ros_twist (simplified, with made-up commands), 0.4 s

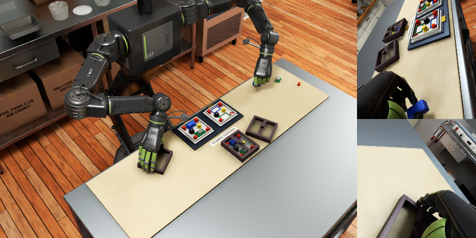R 447 -294 39, 0 0 -100, 50 -87 0, 96, tips 15 -13 123, 22 106 124, 4 106 126, -13 105 121, -28 100 105. L 415 335 40, -1 3 -100, -53 84 3, 6, tips 18 -32 107, 18 -60 108, 7 -44 64, -10 -41 58, -22 -41 52. Base. Camera 1146 -780 1122, -53 45 -72, 65 76 0

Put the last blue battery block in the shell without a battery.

right_twist: {linear: {x: 0.000, y: -0.001, z: 0.000}, angular: {x: 0.00, y: 0.01, z: 0.00}}
right_gripper: {position: 0.089}
right_thumb: {thumb_x: 0.000, thumb_y: 0.000, thumb_z: 0.000}
right_index: {index_x: 0.000, index_y: 0.000, index_z: 0.000}
right_middle: {middle_x: 0.000, middle_y: 0.000, middle_z: 0.000}
right_ring: {ring_x: 0.000, ring_y: 0.000, ring_z: 0.000}
right_little: {little_x: 0.000, little_y: 0.000, little_z: 0.000}
left_twist: {linear: {x: -0.010, y: -0.172, z: 0.027}, angular: {x: 0.11, y: 0.02, z: 0.67}}
left_gripper: {position: 0.000}
left_thumb: {thumb_x: 0.000, thumb_y: 0.000, thumb_z: 0.000}
left_index: {index_x: 0.000, index_y: 0.000, index_z: 0.000}
left_middle: {middle_x: 0.000, middle_y: 0.000, middle_z: 0.000}
left_ring: {ring_x: -0.001, ring_y: -0.003, ring_z: -0.002}
left_little: {little_x: 0.000, little_y: 0.000, little_z: 0.000}
cmd_vel: {linear: {x: 0.000, y: 0.000}, angular: {z: 0.000}}
